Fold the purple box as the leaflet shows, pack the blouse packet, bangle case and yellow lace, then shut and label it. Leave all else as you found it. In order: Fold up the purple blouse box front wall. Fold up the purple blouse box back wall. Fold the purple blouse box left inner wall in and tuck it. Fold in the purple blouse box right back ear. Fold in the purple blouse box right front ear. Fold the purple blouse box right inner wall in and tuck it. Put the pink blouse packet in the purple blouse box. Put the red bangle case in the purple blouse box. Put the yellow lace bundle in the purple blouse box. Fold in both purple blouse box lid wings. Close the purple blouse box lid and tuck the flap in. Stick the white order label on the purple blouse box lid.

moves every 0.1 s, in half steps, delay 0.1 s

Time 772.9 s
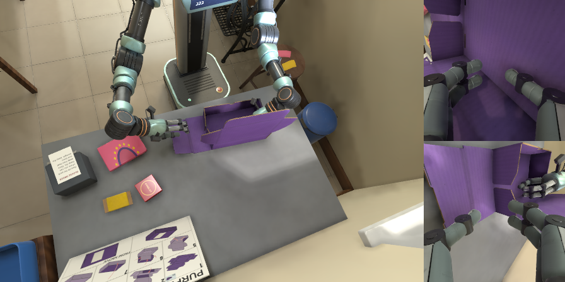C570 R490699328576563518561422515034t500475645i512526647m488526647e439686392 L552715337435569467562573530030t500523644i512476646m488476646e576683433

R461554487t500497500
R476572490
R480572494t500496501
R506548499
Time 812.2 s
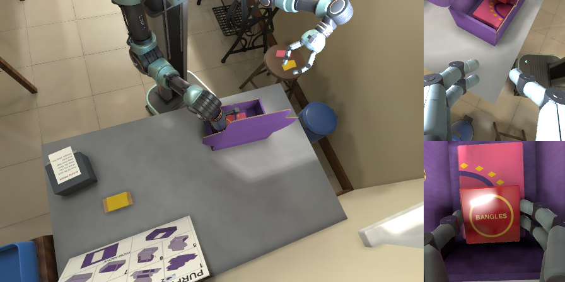C570 R535710340539592511526500403069t500453645i512539647m488539646e459673390 L599679394451574454432500573040t500529646i512472646m488472646e580664478

R498512500t500505500i500496500m500497500
Rt500499500i500501500m500501500
Rt500498500i500502500m500502500
Rt500497500i500503500m500503500
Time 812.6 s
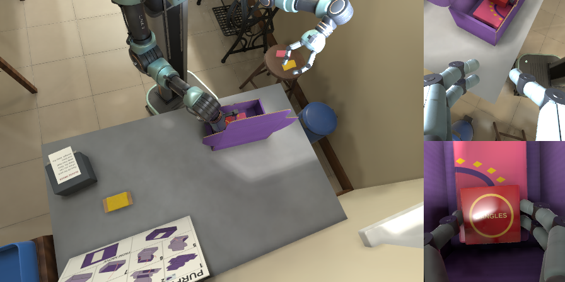C570 R535713340539592510526500403072t500451645i512540647m488540646e458673391 L599679394451574454432500573040t500529646i512472646m488472646e580664478

Rt500497500i500504500m500504500
Rt500494500i500510500m500511500
Rt500496500m500509500
Rt500499500
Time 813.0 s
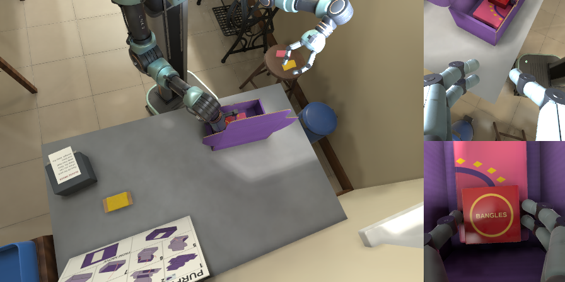C570 R535713340539592510526500403083t500447645i512547647m488547647e458673391 L599679394451574454432500573040t500529646i512472646m488472646e580664478

Rt500502500
hold
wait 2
R498482500
R498460500
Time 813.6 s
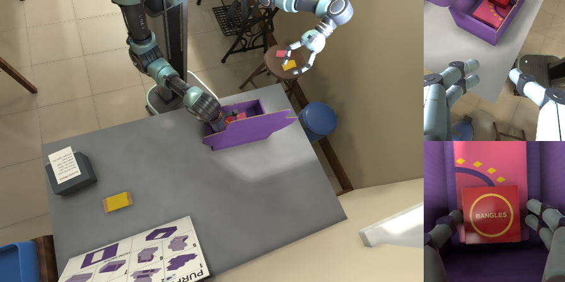C570 R535712340539592510526500403086t500448645i512551647m488551647e458673391 L599679394451574454432500573040t500529646i512472646m488472646e580664478

R496428503
R491408506
R465416509
R439442510
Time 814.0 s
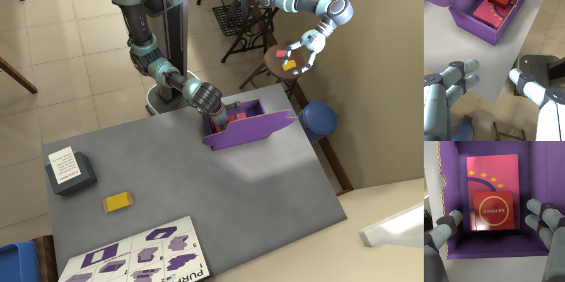C570 R533696340539591510526499403086t500448645i512551647m488551647e459673388 L599679394451574454432500573040t500529646i512472646m488472646e580664478

R419470504
R413490493
R413502480t500505500i500496499m500495500
R416510467503496504500
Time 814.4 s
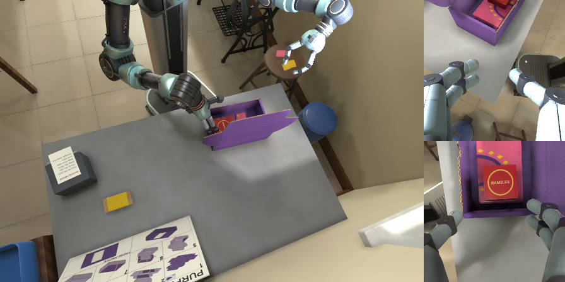C570 R516690340539592510526499403086t500448645i512551647m488551647e436668377 L599679394451574454432500573040t500529646i512472646m488472646e580664478

R414514456503494507500t500502500i500501500m500499500
R412516444504496511500t500503500i500499500m500498500
R410514436505496513500t500501500i500498500m500499500
R410510426503496514500i500496500m500497500
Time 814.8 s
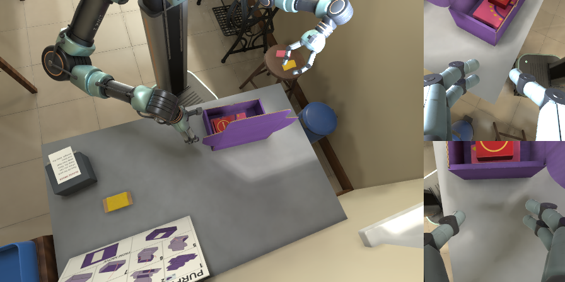C570 R497694329532594514529504404079t500452645i512549647m488547647e409646358 L599679394451574454432500573040t500529646i512472646m488472646e580664478

R417508420501498514500t500505500i500493500m500493500
R420508416500498512500t500501500i500498500m500498500
R424508413498498511500t500499500i500501500m500501500
R426508415496498511500
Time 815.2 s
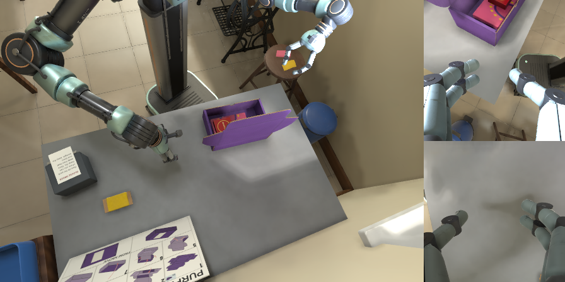C570 R479696311523596516530508405071t500455645i512544646m488543647e401626347 L599679394451575454432500573040t500529646i512472646m488472646e580664478

R424508413494498509500
R423508417493496507500
R421508420495496507500m500501500
R420510422495496505500
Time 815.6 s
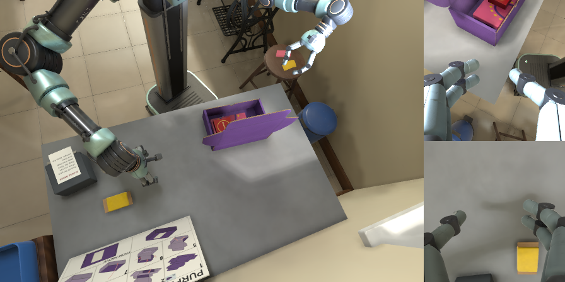C570 R462699291517598513532507405076t500453645i512546646m488546647e402623344 L598679394451575454432500573040t500529646i512472646m488472646e580664478

R418512424493498503500
R414510423491498504500
R419508428491498504500
R431504440493500503500
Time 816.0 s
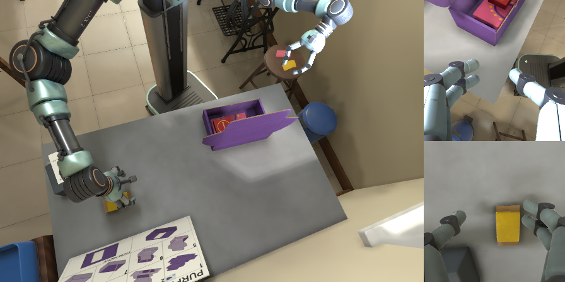C570 R444701273515599508533503406076t500452645i512546646m488546647e407626342 L598679394451575454432500573040t500529646i512472646m488472646e580664478

R448500455493502503500
R475498478
R493498497
hold
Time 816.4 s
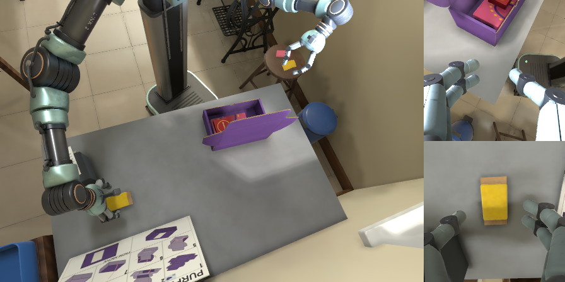C570 R435702265513599505533500406076t500452645i512546646m488546647e411628339 L598679394451575454432500573040t500529646i512472646m488472646e580664478

hold
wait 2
R502496502
hold
R503496504
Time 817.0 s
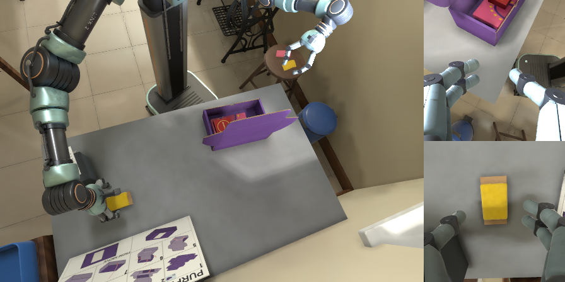C570 R435702265513599505533500406076t500452645i512546646m488546647e411628339 L598679394451575454432500573040t500529646i512472646m488472646e580664478

hold
hold
R500502502
R500530502
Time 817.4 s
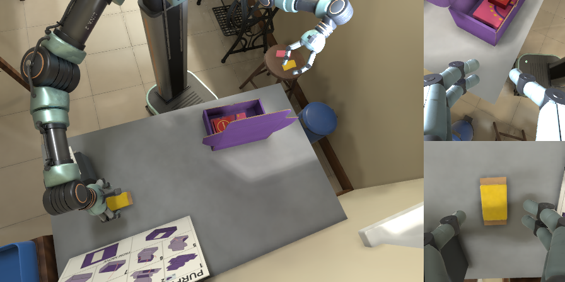C570 R435702265513599505533500406076t500452645i512546646m488546647e411628339 L598679394451575454432500573040t500529646i512472646m488472646e580664478

R500560502
R500564502
R500550502t500504500i500496500m500496500
R499534504t500512500i500488500m500488500
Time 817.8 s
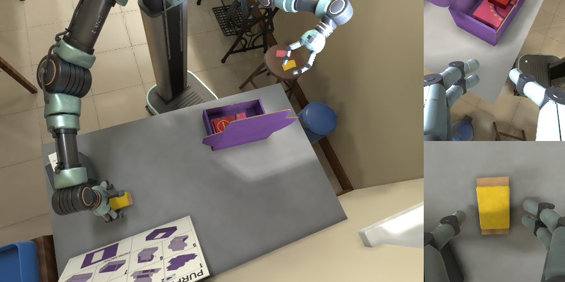C570 R436713265513599505533500406076t500452645i512546646m488546647e418635339 L598679394451575454432500573040t500529646i512472646m488472646e580664478

R501518504i500488500m500488500
R501506504t500512500i500488500m500488500
R501500504t500512500i500488500m500488500
Rt500512500i500488500m500488500
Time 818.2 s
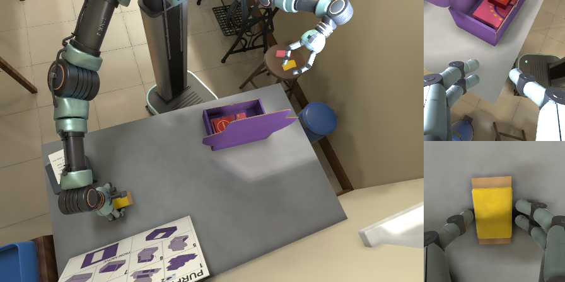C570 R436718265513599505533500406054t500464645i512535647m488535647e421637338 L598678394451575454432500573040t500529646i512472646m488472646e580664478

Rt500501500i500499500m500499500
Rt500504499i500497499m500498499
Rt500508497i500494498m500495498
Rt500509497i500493498
Rt500511497i500491498m500491498
Rt500510498m500491499
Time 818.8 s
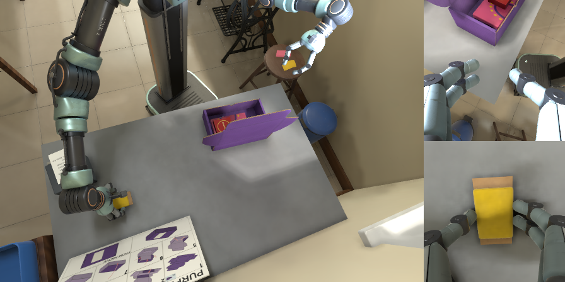C570 R436718265513599504533500406048t500467645i512532647m488533646e421637339 L599679394451575454432500573040t500529646i512472646m488472646e580664478

hold
R498496502
R498484502
R498468502
R500448502
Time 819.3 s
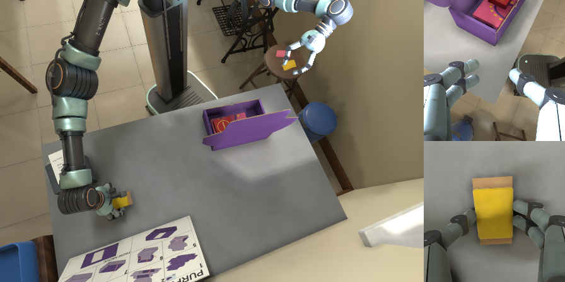C570 R436716265513599504533500406047t500467645i512532646m488532646e420637339 L598679394451575454432500573040t500529646i512472646m488472646e580664478

R506438509
R540450537505500505500
R577472569511500512500
R591482582511502512500
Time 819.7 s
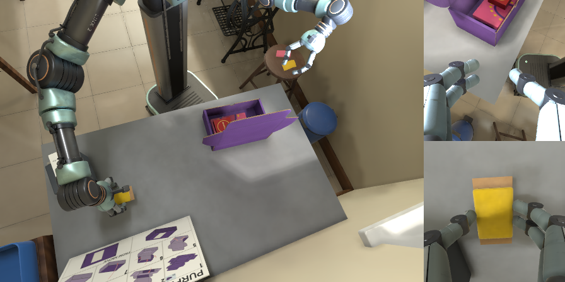C570 R441706270510599507533503406047t500467645i512532646m488532646e412632340 L598678394451575454432500573040t500529646i512472646m488472646e580664478

R592482586510502508500
R587482589509502504500
R583482592509500502500
R580482595508500500500
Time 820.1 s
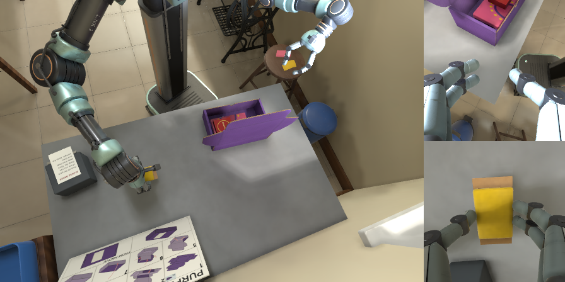C570 R461703289503599513531512406047t500467645i512532646m488532646e411635344 L599679394451575454432500573040t500529646i512472646m488472646e580664478

R580480596506500499500
R578480595504500497500
R578478595503502495500
R581476592502502491500
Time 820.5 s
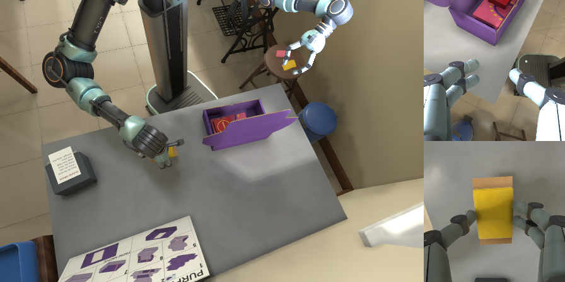C570 R478699310504599516531514406047t500467645i512532646m488532646e413643350 L599679394451575454432500573040t500529646i512472646m488472646e580664478

R584476587500502488500
R591476578495504485500
R597476571492506481500
R605480559494506479500
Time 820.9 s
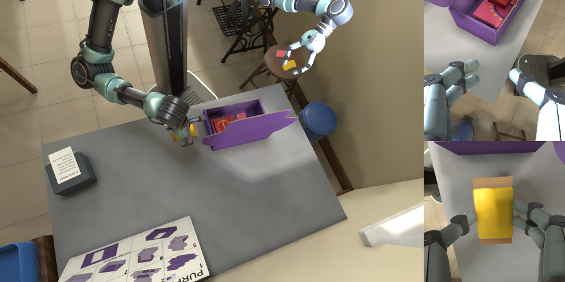C570 R498694328514598514530509405047t500467645i512532646m488532646e423656359 L598679394451575454432500573040t500529646i512472646m488472646e580664478

R609484548494508481500
R612488541493508483500
R605492537493504487500
R594496535
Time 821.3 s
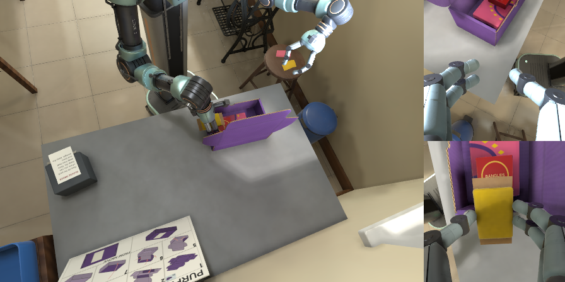C570 R522691338528596508525500403047t500467645i512532646m488532646e449671378 L599679394451575454432500573040t500529646i512472646m488472646e580664478

R573496531499498496500
R543498520
R514498508
hold
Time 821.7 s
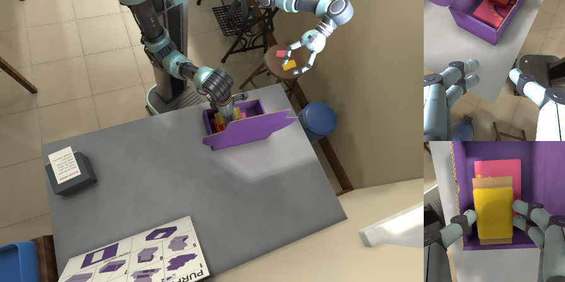C570 R536691344530595507526499403047t500467645i512532646m488532646e472671393 L599679395451574454432500573040t500529646i512472646m488472646e580664478

hold
hold
hold
hold
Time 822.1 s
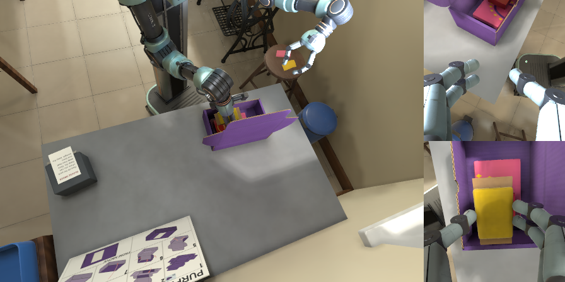C570 R536691343531595507526499403047t500467645i512532646m488532646e473671394 L599679394451574454432500573040t500529646i512472646m488472646e580664478

R496500501
R496500499
hold
hold
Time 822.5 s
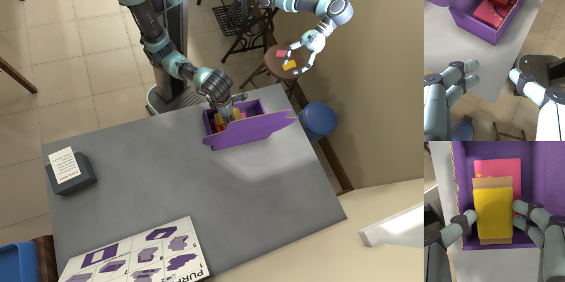C570 R535691343531595507526499403047t500467645i512532646m488532646e472672393 L599679394451574454432500573040t500529646i512472646m488472646e580664478

hold
R502530489500500502500
R504560479
R501568484
R499562494
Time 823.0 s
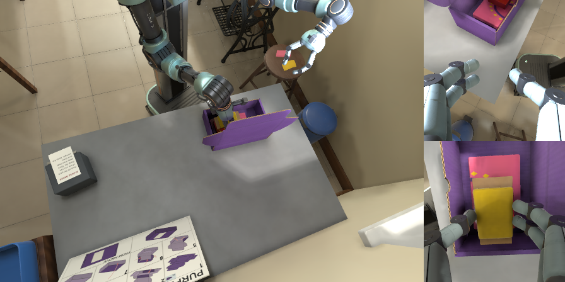C570 R536698341529595508526500403047t500467645i512532646m488532646e470672392 L599679395451574454432500573040t500529646i512472646m488472646e580664478

R498544500
R496522503t500508499i500493499m500494499
R498508502t500503500i500498500m500498500
R498502500t500499500i500501500m500501500
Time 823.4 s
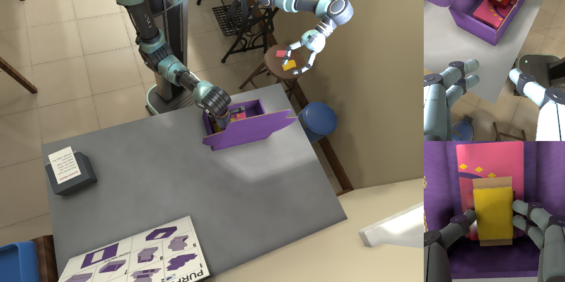C570 R536708340530595508526500403047t500467645i512532646m488532646e467672393 L599679394451574454432500573040t500529646i512472646m488472646e580664478

Rt500498500i500503500m500502500
Rt500497500i500504500m500504500
Rt500496500i500505500m500505500
Rt500494500i500506500m500508500
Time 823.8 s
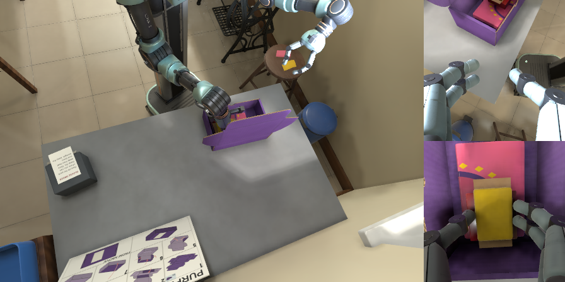C570 R536708340530595507526499403051t500465645i512533646m488533646e467672393 L599679394451574454432500573040t500529646i512472646m488472646e580664478

Rt500496500
Rm500503500
Rt500499500
hold
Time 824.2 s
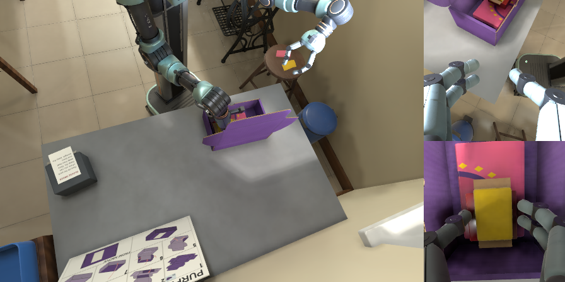C570 R536708340530595508526500403062t500460645i512539646m488540646e467672393 L599679394451574454432500573040t500529646i512472646m488472646e580664478

hold
R498480500 L475514489t500498500i500501500m500501500
R498462500 L448532473500502500500t500494499i500504500m500504500
R494452499 L425544462500504500500t500498500i500501500m500501500
R490442500502498498500t500504500i500496500m500496500 L416552455500504500500
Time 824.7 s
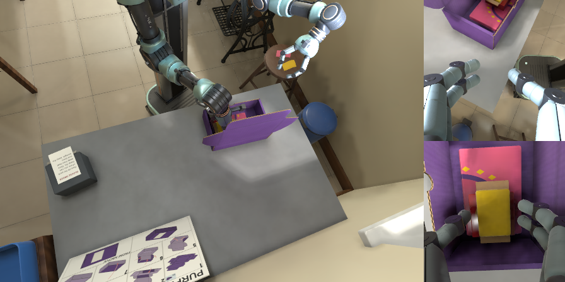C570 R536703340530595507526499403063t500460645i512539646m488540646e468672392 L592683391451574455432500574035t500526645i512474646m488474646e574667475

R499418504508492486500t500505500i500495500m500495500 L423546458500504500500t500502500
R512396510511484473500t500505500 L439536469
R516386511512478467500t500501500i500499500m500499500 L466518484t500501500
R520384510510478466500t500505499i500497500m500497500
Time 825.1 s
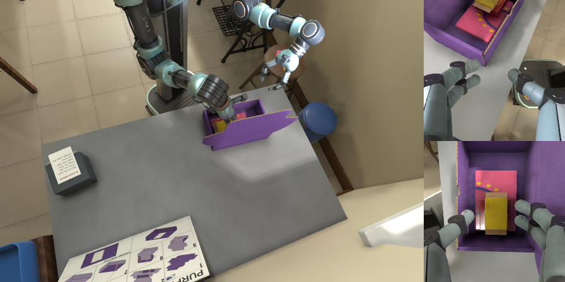C570 R538684341541590515534500406054t500464646i512535647m488536646e467672384 L577693382449574456434500575037t500527645i512474646m488473646e555671464

R522386510510478466500t500502500i500498500 L500498502
R526382509509478464500t500503500i500497500
R528388497513478463500t500499500i500499500
R533394481515478464500t500499500
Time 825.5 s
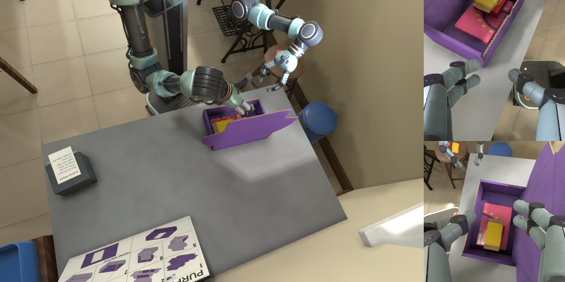C570 R543658343559575529549496413049t500467645i512533647m488534646e462667366 L577693382450574456434500575037t500528645i512473646m488473646e554671464

R538406454518480468500t500499500
R543422428521484473500
R544450412522488479500
R543470406519488482500
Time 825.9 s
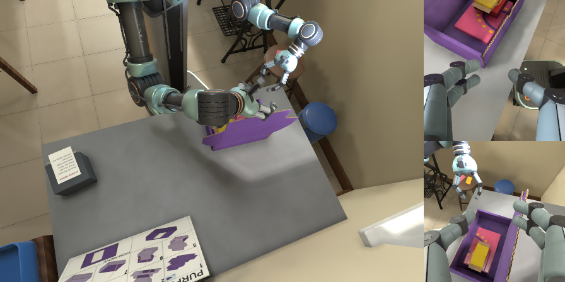C570 R552639331568556548559496420050t500466645i512533647m488533646e465657347 L577693382450574456434500575037t500528645i512473646m488473646e554671464

R537486417515490485500
R527500440513492491500
R514504467507494497500
hold
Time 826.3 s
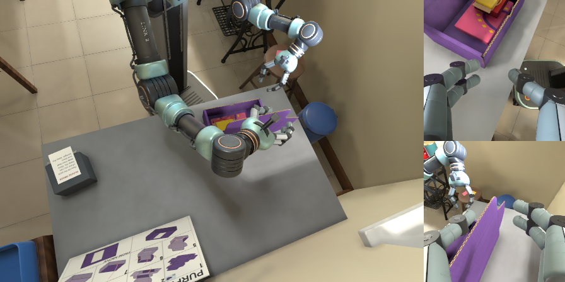C570 R560637314568543559565500424050t500466645i512533647m488533646e475646338 L577693382450574456434500575037t500528645i512473646m488473646e554671464

hold
hold
hold
hold
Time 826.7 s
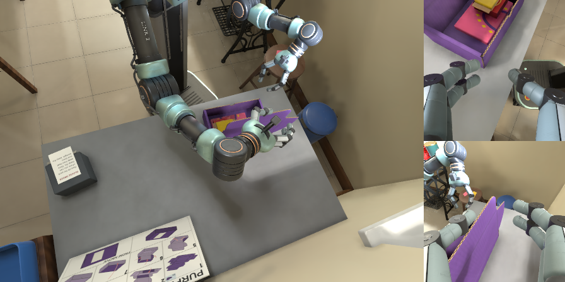C570 R560637314568543559566500425050t500466645i512533647m488533646e476645337 L577693382450574456434500575037t500528645i512473646m488473646e554671464

hold
R501498504 L502500500
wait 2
L498498502
hold
B500501497
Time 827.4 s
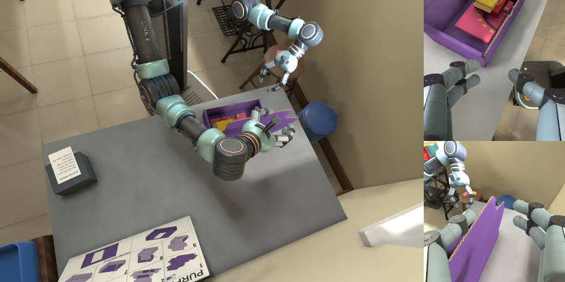C570 R560637314568543559566500425050t500466645i512533647m488533646e476645337 L577693382450574456434500575037t500528645i512473646m488473646e554671464

B499506487
B499513472
B499521457
B498526445
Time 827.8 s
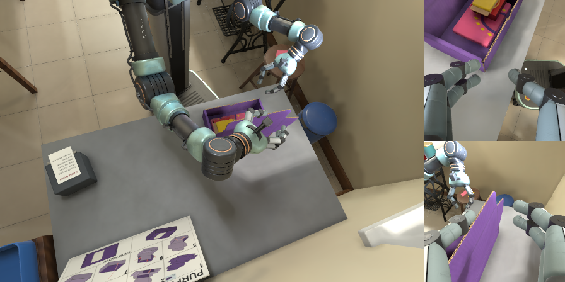C570 R554637312571543555561500421050t500466645i512533647m488533646e473645340 L575693379447574459438500579037t500528645i512473646m488473646e556671463

B498530436
B498532432
B499533430
B499531434
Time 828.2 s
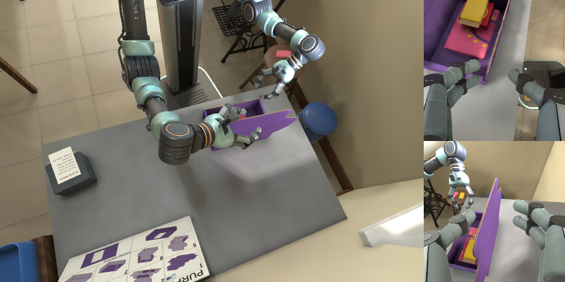C570 R536637312581543540544500410050t500466645i512533647m488533646e462645353 L569693373440574470455500589037t500528645i512473646m488473646e567671459

B499527440
B498523450
B498517463
B499510479
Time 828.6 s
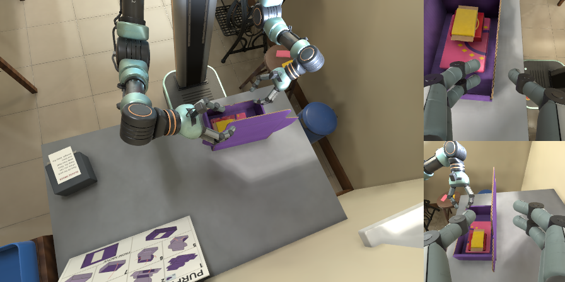C570 R521637314587543526529500404050t500466645i512533647m488533646e454645368 L564693368436574481471500596037t500528645i512473646m488473646e576671453

hold
hold
R500516500t500502500i500498500m500498500 L485522497t500498500i500502500m500502500 B500500500
R505532503t500503500 L475544495t500495500i500505500m500504500
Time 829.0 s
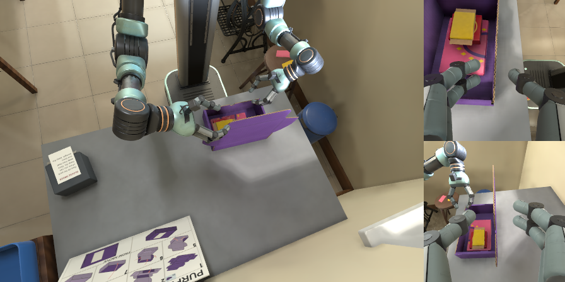C570 R519637314587543524526500404050t500466645i512533647m488533646e453645371 L563694367436574482473500596037t500528645i512473646m488473646e578671451

R509546506502500500500t500510498i500492499m500493499 L473550495
R516552507t500505500i500495500m500495500 L475548497t500495500i500505500m500504500
R531544510t500504500i500495500 L479540496t500495500i500505500m500504500
R545530514t500503501i500496500m500496500 L483526497t500495500i500505500m500504500
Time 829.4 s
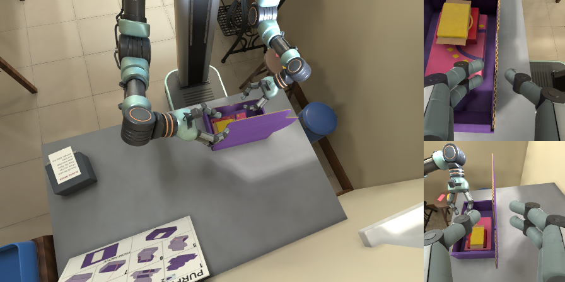C570 R521648315587542524526501404038t500473645i512527646m488528646e454648374 L557705366435574482473500596027t500522645i512479646m488477646e571672452

R546520516i500496500m500496500 L490514500t500495500i500505500m500504500
R537514513t500504500i500495500m500496500 L496508501t500495500i500505500m500504500
R524508510t500504500i500496500m500496500 L498502502t500496500i500505500m500504500
R513504506t500504500i500496500m500496500 Lt500495500i500505500m500504500
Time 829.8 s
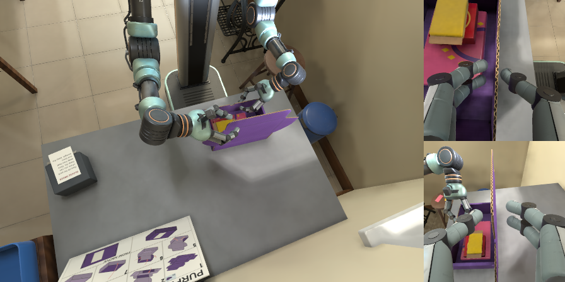C570 R530653317587542524526501404030t500476645i512523646m488524646e461651377 L555708365435574482473500596016t500516645i512484646m488482646e569671452

Rt500504500i500496500m500496500 Lt500496500i500505500m500504500
R501500504t500504500i500496500m500496500 L500498500500502500500t500496500i500505500m500504500
R501498504t500504500i500496500m500496500 Lt500495500i500505500m500504500
Rt500504500i500496500m500496500 L500498502t500498500i500505500m500504500
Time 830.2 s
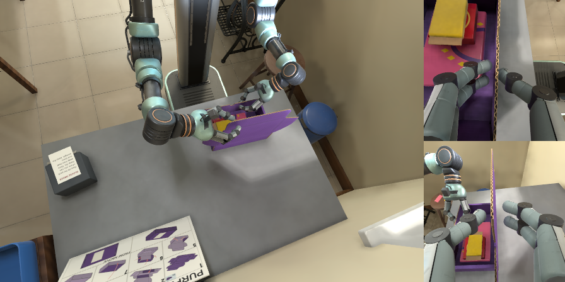C570 R531653318587542524526501404021t500481645i512518646m488520646e462652378 L555708365435574483474500597007t500512645i512490647m488486646e569671451

Rt500504500i500496500m500496500 Lt500501500i500505500m500504500
Rt500504500i500496500m500496500 Li500504500m500504500
Rt500504500i500496500m500496500 Li500500499m500504500
Rt500504500i500496500m500496500 Lm500504500
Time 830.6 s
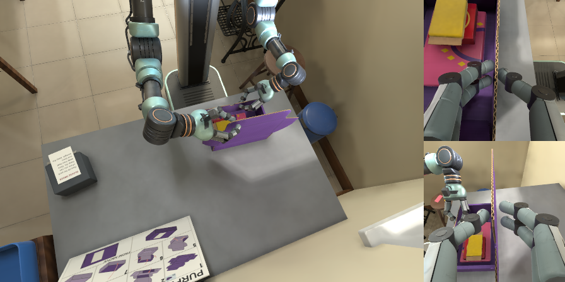C570 R531653318587542524526501404012t500485645i512514646m488515646e462652378 L555708365435574483474500597003t500512646i512493647m488491646e569671451

Rt500504500i500496500m500496500 Lm500505500
Rt500504500i500496500m500496500 Lt500492497i500507498m500504498
Rt500504500i500495500m500496500 Lt500485493i500513495m500509495
Rt500504500i500495500m500496500 Lt500479489i500517492m500514492
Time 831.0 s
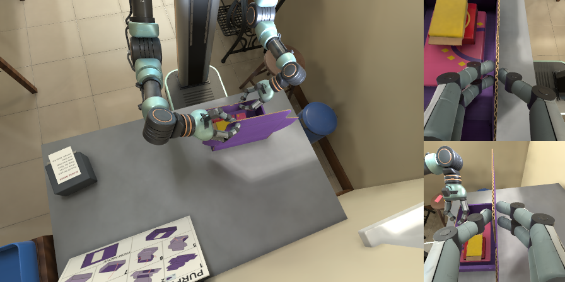C570 R531653318587542524526501404003t500490645i512510646m488511646e462652378 L555708365435574483474500597000t500511645i512494646m488494646e569671451

Rt500499500i500498500m500496500 Lt500481490
Rt500499500i500501500m500496501 Li500516492
Rt500503499i500497499m500499500
Rt500512495i500491496m500494497
Rt500520490i500485493m500489493
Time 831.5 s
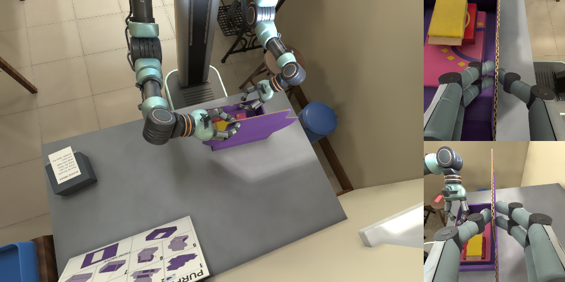C570 R531653318587542524526501404001t500490646i512508647m488508647e462652378 L555708365435574483474500597000t500509644i512495646m488494646e569671451

Rt500521488i500483492m500485492
R496500513482496493500t500520489 L499500504
R492502530451490481500m500486493 L499506504
R488508543426484474500 L499508504
